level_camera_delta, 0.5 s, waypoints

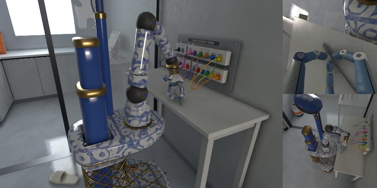R 216 422 919, 14 79 -60, -18 62 77, 15, tips 0 -16 133, 14 8 133, -13 8 133. Base. Camera 443, 0 39 92, 100 1 0

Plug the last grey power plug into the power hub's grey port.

R501515498500500500500t500501500i500500500m500500500 B500500500
